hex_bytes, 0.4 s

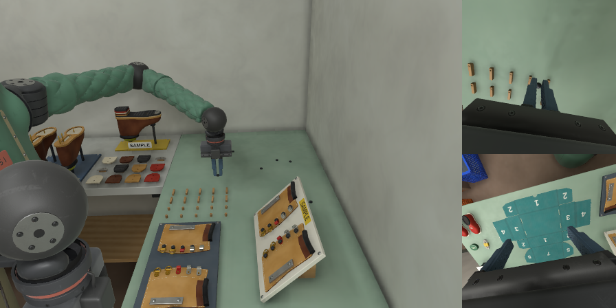R -184 383 271, 0 100 0, 1 0 100, 110. L -77 637 1190, 0 100 0, 100 0 -1, 10. Base. Camera 707, -2 43 90, 100 4 0

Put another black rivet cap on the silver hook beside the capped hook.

7FA7F980680080080000028B77B7FC800800800FEE800800800
